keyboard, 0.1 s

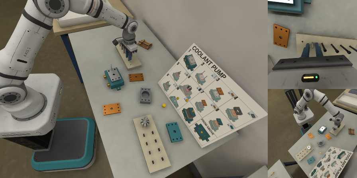R 1 636 682, 1 100 0, -57 0 82, 20. Base. Camera 693, 5 83 56, 100 -5 0

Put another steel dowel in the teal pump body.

-
